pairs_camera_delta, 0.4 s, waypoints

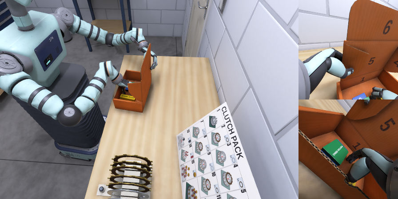R -112 -36 974, 1 64 77, 98 13 -13, 51, tips 11 8 105, 18 70 105, 4 72 105. L -3 -175 920, -15 99 -2, -98 -14 14, 7, tips 11 -33 102, 17 -52 105, 4 -52 104. Base. Camera 745, -1 -64 -77

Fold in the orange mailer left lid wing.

R: position x=-8 y=-53 z=-67 rotation rx=+0.1 ry=+0.4 rz=+0.2 grip=+10 thumb thumb_x=+1 thumb_y=-5 thumb_z=+0 index index_x=+0 index_y=+4 index_z=+0 middle middle_x=+0 middle_y=+4 middle_z=+0 | L: position x=+2 y=-32 z=+26 rotation rx=+0.4 ry=+0.2 rz=-0.1 grip=+18 thumb thumb_x=+0 thumb_y=+11 thumb_z=+1 index index_x=+0 index_y=-8 index_z=+0 middle middle_x=+0 middle_y=-8 middle_z=+0 | base forward=+0 left=+0 turn_left=+0.0
